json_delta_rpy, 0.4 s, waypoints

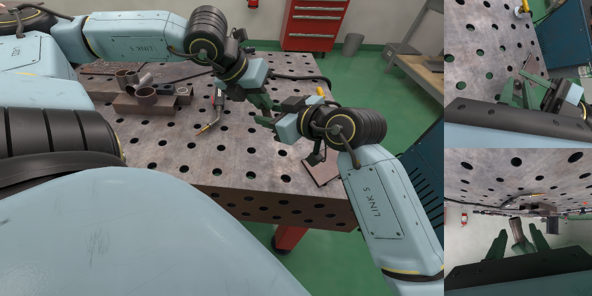R 410 310 179, 12 90 -43, -97 2 -23, 46. L 405 323 203, 60 -22 -77, 16 -91 39, 19. Camera 71 63 478, 43 54 -72, 78 -62 0

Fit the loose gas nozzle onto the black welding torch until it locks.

{"right": {"position": {"x": -0.7, "y": 5.6, "z": -2.0}, "rotation": {"roll": -0.3, "pitch": 0.3, "yaw": -0.1}}, "left": {"position": {"x": 0.1, "y": 0.1, "z": -0.3}, "grip": 0.00}}
